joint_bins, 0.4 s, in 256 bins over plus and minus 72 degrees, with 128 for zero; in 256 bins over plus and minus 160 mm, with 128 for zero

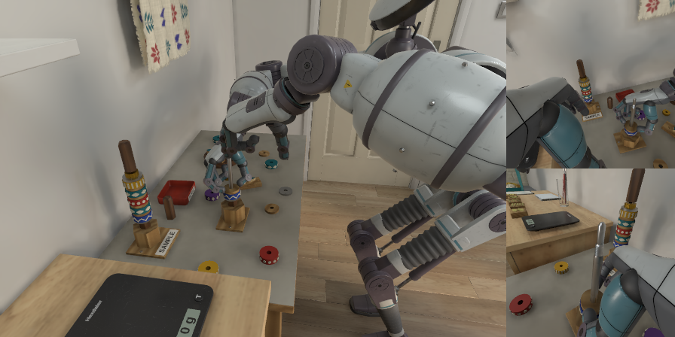R joints 113 30 -86 115 65 -50 66, 624 178 109, -26 39 -88, 83 55 0, 23, tips 24 28 133, 25 87 135, 9 56 79. L joints 102 93 -47 132 96 -64 48, 550 328 307, -1 -37 -93, -100 4 0, 68, tips 22 5 153, 22 -112 154, 8 -54 93. Torso joints 334. Camera 516 908 605, 5 -86 -50, -100 -5 -2

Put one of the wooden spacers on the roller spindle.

130 135 131 129 135 127 122 70 127 122 133 126 135 132 128 127 132 128 112 131 137 114 117 150 95 128 117 127 129 137 120 128 128 128 128
